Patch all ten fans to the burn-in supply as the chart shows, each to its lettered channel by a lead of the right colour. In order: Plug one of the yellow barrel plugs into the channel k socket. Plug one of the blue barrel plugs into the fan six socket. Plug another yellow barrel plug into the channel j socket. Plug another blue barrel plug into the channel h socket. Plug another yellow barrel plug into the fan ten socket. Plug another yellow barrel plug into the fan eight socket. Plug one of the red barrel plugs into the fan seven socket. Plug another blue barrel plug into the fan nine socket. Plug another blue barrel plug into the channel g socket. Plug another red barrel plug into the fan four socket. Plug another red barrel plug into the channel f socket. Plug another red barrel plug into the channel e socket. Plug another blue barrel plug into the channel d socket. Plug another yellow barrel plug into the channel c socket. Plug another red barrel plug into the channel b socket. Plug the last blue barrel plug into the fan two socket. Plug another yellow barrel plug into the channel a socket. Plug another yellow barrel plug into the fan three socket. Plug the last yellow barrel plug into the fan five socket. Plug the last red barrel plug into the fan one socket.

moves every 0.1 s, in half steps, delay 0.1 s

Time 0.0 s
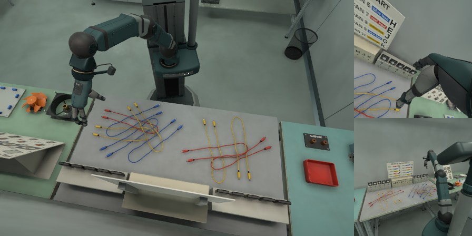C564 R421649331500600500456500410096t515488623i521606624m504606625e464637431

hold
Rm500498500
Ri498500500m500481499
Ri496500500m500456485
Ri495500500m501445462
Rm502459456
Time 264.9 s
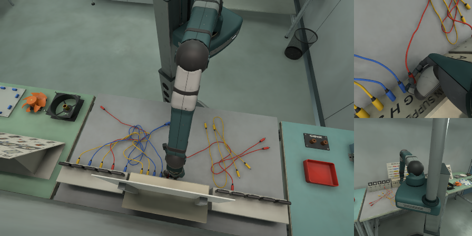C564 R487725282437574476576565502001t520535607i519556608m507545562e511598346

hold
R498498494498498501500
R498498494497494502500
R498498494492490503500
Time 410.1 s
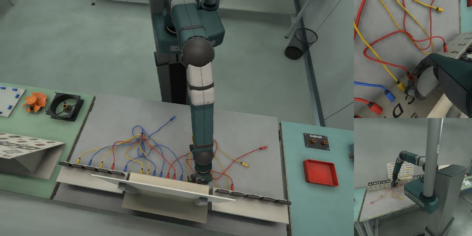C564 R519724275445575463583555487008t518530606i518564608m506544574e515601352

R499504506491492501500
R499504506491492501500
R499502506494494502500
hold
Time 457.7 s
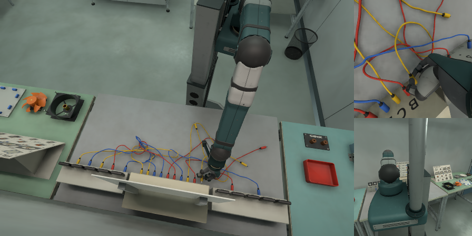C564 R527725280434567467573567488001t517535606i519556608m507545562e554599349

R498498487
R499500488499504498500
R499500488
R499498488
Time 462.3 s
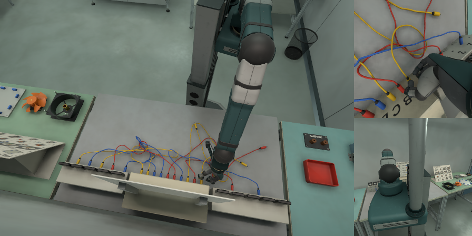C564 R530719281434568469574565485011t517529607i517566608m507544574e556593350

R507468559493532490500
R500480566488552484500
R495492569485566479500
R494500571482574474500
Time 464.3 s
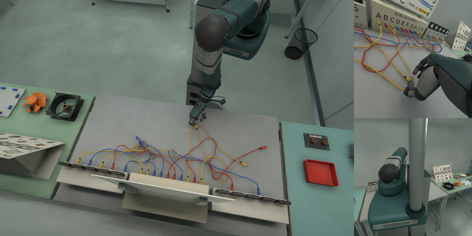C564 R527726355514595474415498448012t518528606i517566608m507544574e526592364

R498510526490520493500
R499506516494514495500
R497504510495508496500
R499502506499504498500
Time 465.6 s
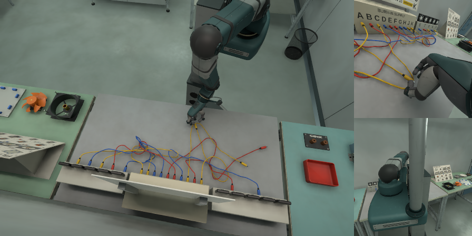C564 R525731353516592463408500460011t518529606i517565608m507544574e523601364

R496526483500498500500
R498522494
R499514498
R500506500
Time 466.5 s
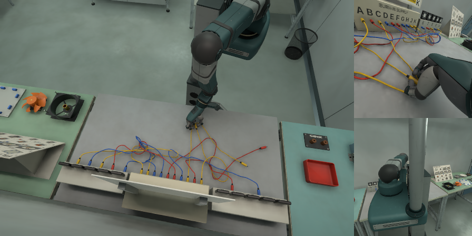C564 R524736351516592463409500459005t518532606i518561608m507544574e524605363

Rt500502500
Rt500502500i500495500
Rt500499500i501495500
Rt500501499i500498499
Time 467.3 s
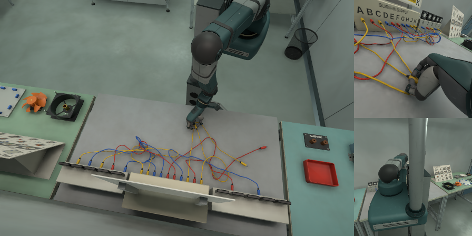C564 R524736351516592463409500459001t518534606i519556607m507544572e524605363

R503476505t501507497m500500497
R512476521i501493497m500500497
R520482539m500500497
R526492548501502502500t500505498i500495498m500500497
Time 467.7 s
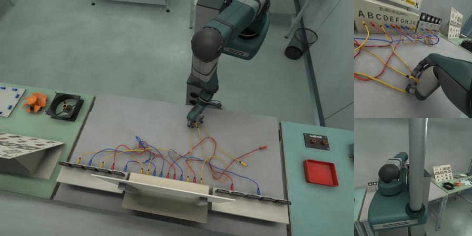C564 R526732354516592464409500459001t518534607i519556608m507544568e523602364

R527502549t500503498i500497498m500500497
R524504544
R520504535502502499500
R513502522m500500501
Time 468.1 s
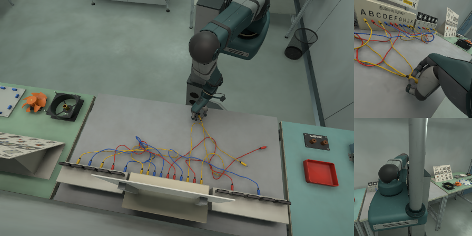C564 R531732364515592464408500461001t517534606i518556608m507544565e521608365

R508502514
R504502509500500500500
hold
hold
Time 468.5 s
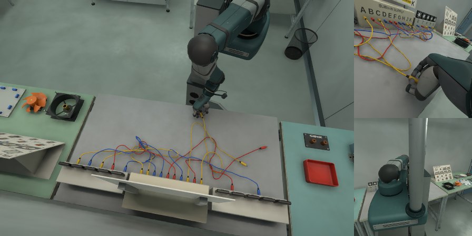C564 R533732367515592465408500461001t517534606i518556608m507544566e521609365

hold
R499510498t500502499m500500501
R500520500
R500522500m500500502
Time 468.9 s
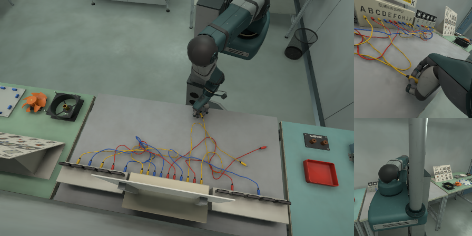C564 R533734367515592464408500461001t517534606i518556608m507544566e521610365

R500516500501498502500
R500508500505494504500
R498504501512486506500
R498502504520476511500
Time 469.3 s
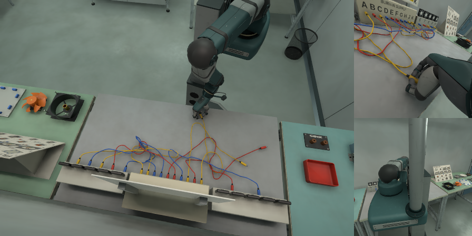C564 R533736367514594469410499456001t518534606i519556608m507544568e521612365

R496502505525468514500
R495502506528460519500
R493500507531454522500
R493500507527452525500t499503500m500500499
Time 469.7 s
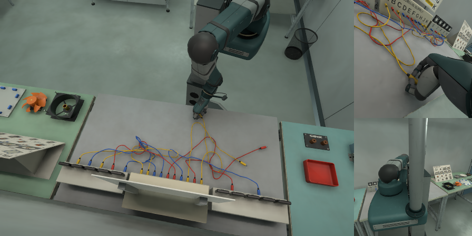C564 R531736369506599492426499433001t518534606i519556608m507544568e521606365

R493500505524452527500
R493500505522452528500
R493500505521452529500
R492502503518452532500
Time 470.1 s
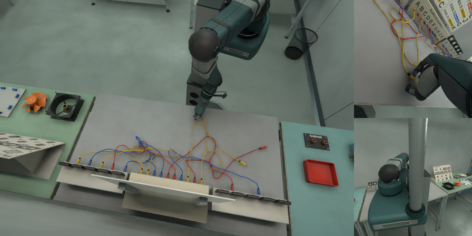C564 R529736371488599506451499413001t518534607i519556608m507544567e522604365

R492502503517452534500
R491502501514454537500
R493502500512456538500
R494502502508462536500
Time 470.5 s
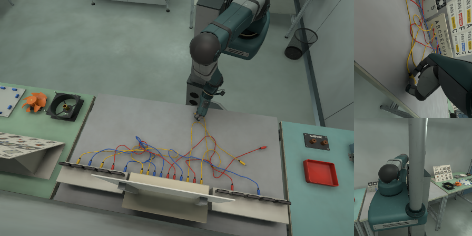C564 R526736371456590507487502401001t518534607i519556608m507544567e523608363

R496502501504470534500
R496502501501476529500
R497502500501484522500
R498502501500490514500
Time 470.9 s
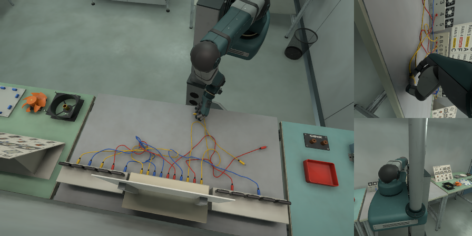C564 R524735371438579500505503400001t517534607i519556608m507544567e524615363

R498502501500494510500
R500502500499496506500
hold
hold
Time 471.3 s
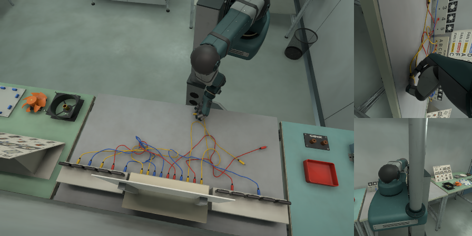C564 R524735371435576497508503400001t517534607i519556608m507544567e524617362

Rt500505497i501495498
Rt501510494i502491495
Rt502515491i503486492m500500499
R500498500t502516491i503485491m500501498
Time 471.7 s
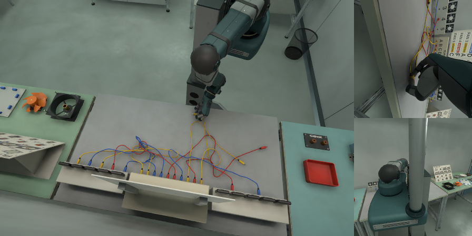C564 R524735371434575497508503400001t517534607i519556608m507544566e524617362

R502486496500498500500m500500497
R506472491500496500500t502515492i503487492m500501497
R521460481503488500500t501510494i502491495
R539454468504478502500t500508495i501493496
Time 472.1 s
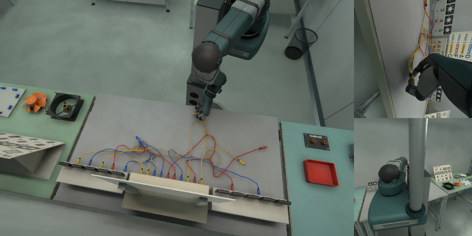C564 R526730369435576495512504401002t517534607i519556608m507545563e527611360

R559458451506468501500
R572464439508462501500
R578468433508458504500t501509495
R581468431508458504500t501511495i502491495
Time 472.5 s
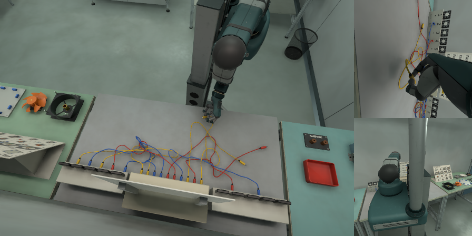C564 R538722358436575484534509407002t517534607i518556608m507545563e539602354

R579472427511458505500t501512494i502490494
R576476424513458508500t502514493i503488493
R572482418516458508500t503515492i503487492
R570486412518460512500t503516491i503486491
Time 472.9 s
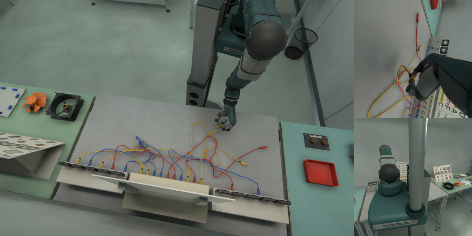C564 R556716339439573469564522426002t517534607i518556608m507545563e564584351

R567490411518460512500
R566492409519462513500t502516491i503486491
R559494407519464513500
R551496405518466515500
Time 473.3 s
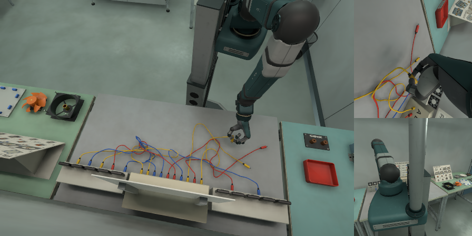C564 R567715321441572463577536448000t517535606i519556608m507545563e574577353

R540498403519468516500
R532500404520470515500
R524502402519472513500
R517504402519474513500
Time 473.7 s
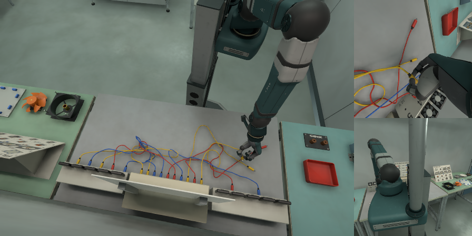C564 R575715297442570459581553476000t516536606i519556608m507545563e580578353

R511508411518478512500
R507514419514482510500
R502520430509488506500
R497526441505492504500
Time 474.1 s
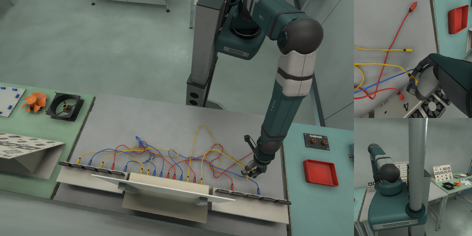C564 R576717281443571458580560493000t516536606i519556608m507545563e581585350

R500530458
R502532474
R504524488
R504516495
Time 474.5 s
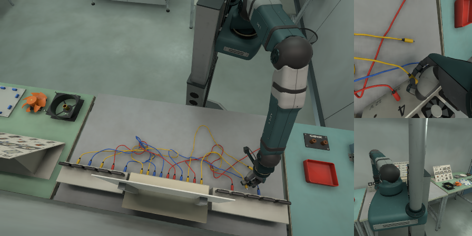C564 R576724273443571458579561496000t516536606i519556608m507545563e581598346

R503508498t503513493i503486492
Rt502509496i501490495m500500499
Rt502508496i502492495
Rt502510495i502490494
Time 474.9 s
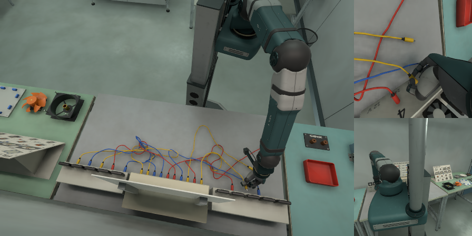C564 R576725272443571458579561496000t516535606i518556609m507545562e581599346

Rt503511494i503489493
Rt502510495
Rt502511495i500489493
Rt502507497i494495497
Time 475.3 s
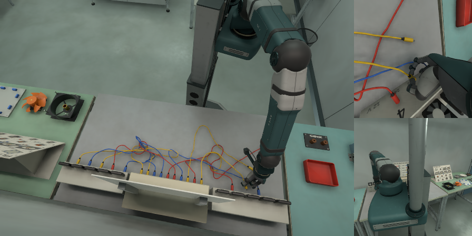C564 R577725272443571458579561496000t516536606i527554608m507545562e581599346

hold
Ri495494496
R499500498t503508496i499491494m500500501
Rt503510495i501489493
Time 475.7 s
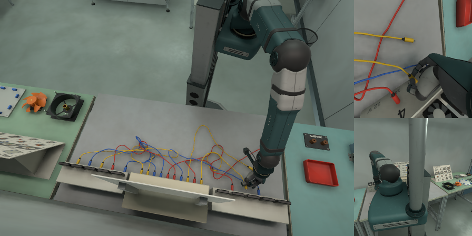C564 R576725272443571458579561496000t516535606i519556609m507545562e581599346

Rt503512494i502488493
R500500500t503513493i503487492
Rt503515492i502485490
Rt503511495i500489493
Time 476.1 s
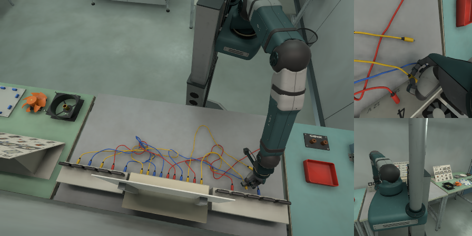C564 R576725272443571458579561496000t516536606i520556609m507545563e581599346

Rt503512494i501488492
Rt503513493i502486491
Rt504515492i503485490
Rt503511495i500489493m500500499
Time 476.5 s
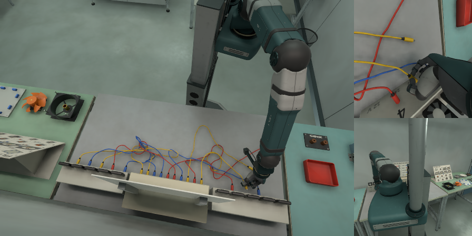C564 R576725272443571458579561496000t515536606i520556609m507545563e581599346

Rt503509496i501490494
Rt503511495i502489493
Rt503513494i503488492
Rt503508496i502491495
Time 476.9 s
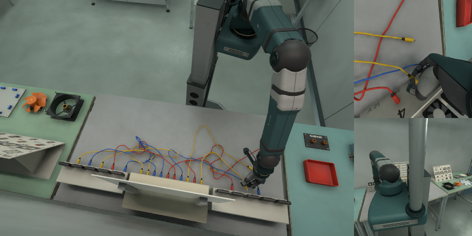C564 R576725272443571458579561496000t516535607i518556609m507545562e581599346

Rt503510495i502490494
R500500500502504499500t503512494i503488492m500500501
R500498500507510495500t502508496i502492495
R500498500510520493500t502510495i502490494
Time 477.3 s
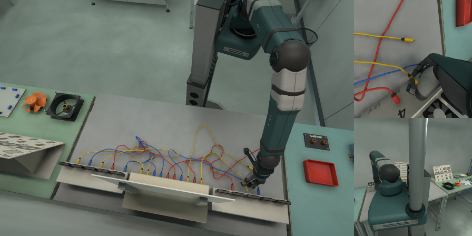C564 R576725273443572461580560494000t516535607i518556609m507545563e581599346

R500498500513530491500t503511494i503489493
R500498503516530491500t503513494i503488492
R500498503513526494500t502509496i499491494m500500499
R498498501509520496500t502508496i497493495
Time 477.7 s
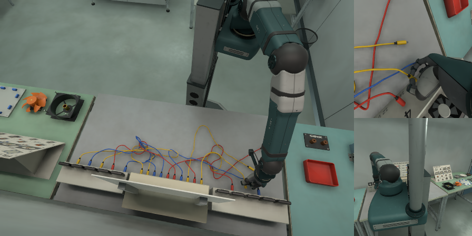C564 R576725274441578481581557483000t516535607i518556609m507545563e580602346

R500498500506514498500
R500500500503508498500t502508496
Rm500500501
hold
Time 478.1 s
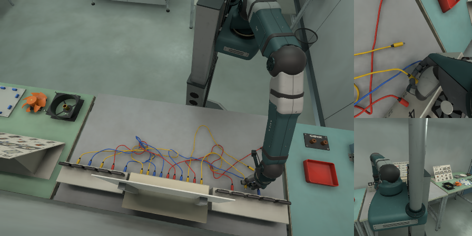C564 R576725274441580488580556479000t516535606i518556609m507545563e580604345

hold
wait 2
R500500490506502501500
R498500484512502499500
R498502484510502500500t502509496i502491495
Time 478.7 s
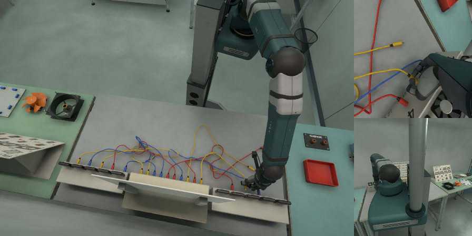C564 R576725272441580491580557481000t516535606i518556609m507545563e580607345

R498500484t502510495i502489494
R498500487t503512494i503488493
R498498487t503513493i503487491
R500500486t503515492i503486490
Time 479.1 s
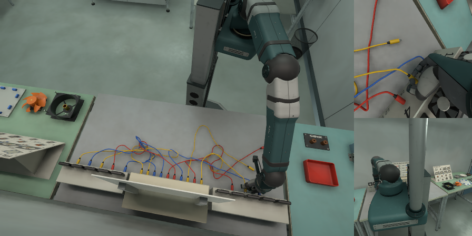C564 R576725270441580493580557482000t516535606i518556609m507545563e580612345

R500498486500502500500t503516491i503484489
R499496488
hold
Ri502485489
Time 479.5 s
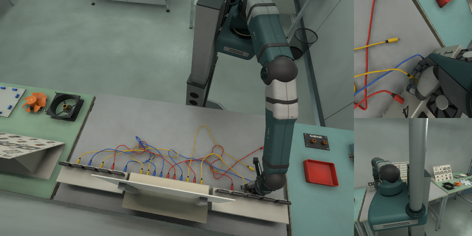C564 R576725269441580494580557482000t517536606i520555609m507545563e580614345

hold
hold
R501498492493498500500
R501498492486496500500
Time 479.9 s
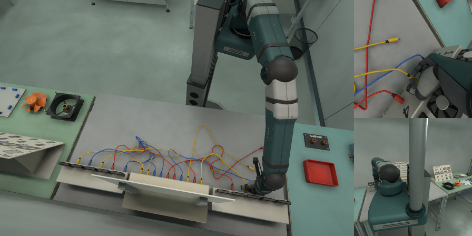C564 R576725269441580492580557482000t516536606i519555609m507545563e580613345

R503496490480496499500
R503494490478496501500
R502494489481494501500
R501494487485490503500
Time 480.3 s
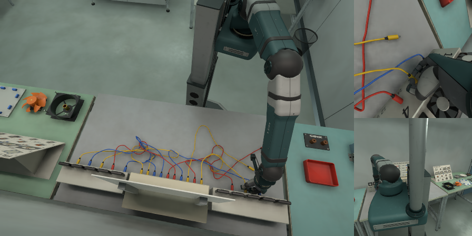C564 R576725268441578480581555477000t517535606i519556609m507545563e580606345

R501494484491486504500
R500494483496482505500
R500494483497482507500
R500494483499482506500
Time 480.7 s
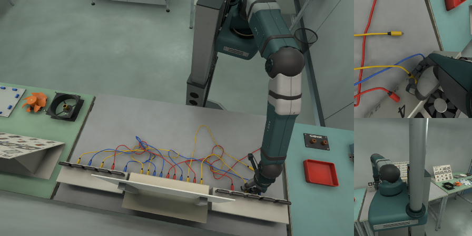C564 R576725267441575470581557485000t518535606i519556609m507545563e580605345

R500494483499484506500
R500494483498488504500
hold
hold
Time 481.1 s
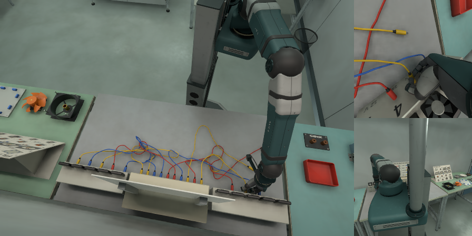C564 R576725266442574466580559492000t520535606i519556609m507545563e580606345

hold
R500494490
R502494496
R503494500
R503494505
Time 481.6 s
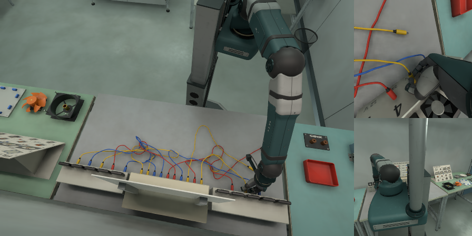C564 R576725266442574465580559492000t519535607i519556609m507545563e580605345

R503494505
R503494505500498500500t501513493i503487492
R502494503500494503500t501504498i501495498
R502494503500492503500t501499500i500501500
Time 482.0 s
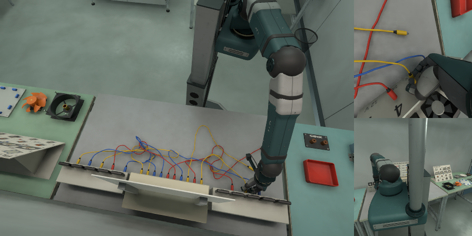C564 R576725267442573465580559492001t518535607i518556610m507545563e580604345

R501494502500490503500t501497500i500503499
R500498503500490503500t501495500i500505499
Rt500494501i500507498m500499505
R500500500500498500500t499499500i500506498m500499506
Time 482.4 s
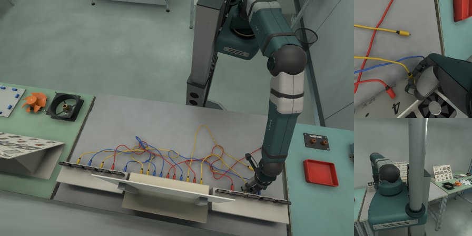C564 R576724267443572461579561497005t519532607i518559609m507545563e581603345

Ri499504498m499500506
Rt499502499m499500506
Rm500499505
Ri499500500m500500502
